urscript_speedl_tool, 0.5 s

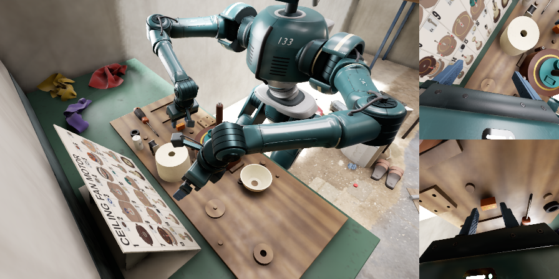R -125 613 710, -21 93 31, -83 0 -56, 48. L -54 501 356, -41 88 23, 49 1 87, 110. Base. Camera 1485, -1 71 71, 100 1 0

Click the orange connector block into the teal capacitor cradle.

speedl(in_tool([0.007, 0.001, 0.020, 0.00, 0.00, 0.00]), a=5) # right
rq_move(144) # right
speedl(in_tool([0.000, 0.000, 0.000, 0.00, 0.00, 0.00]), a=5) # left
rq_move(0) # left
set_base([0.000, 0.000, 0.000])
